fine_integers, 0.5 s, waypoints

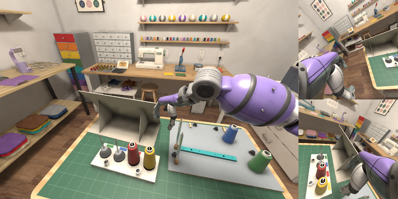R 505 -139 236, -7 16 -98, 92 39 0, 60, tips 15 9 124, 24 84 125, 6 84 125, -10 40 66. L 401 418 441, 0 0 -100, -100 0 0, 40, tips 15 -9 116, 15 -84 116, 7 -43 74, -10 -40 66. Base. Camera 172 -17 560, 83 -16 -54, -19 -98 0
50492,-13915,23595,-16471,-24999,-1449,6010,1468,915,12439,2362,8436,12539,638,8415,12538,-1002,4032,6600,40136,41793,44102,22210,-22181,47,3959,1491,-936,11557,1496,-8448,11622,663,-4343,7416,-1030,-4000,6591,0,0,0

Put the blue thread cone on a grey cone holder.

51503,-34002,24583,-18154,-23837,-1573,6015,1469,895,12437,2359,8381,12538,634,8377,12542,-1018,4024,6521,40135,41778,44130,22216,-22183,33,3930,1518,-921,11498,1498,-8462,11625,664,-4344,7426,-1031,-3988,6537,0,-1,1
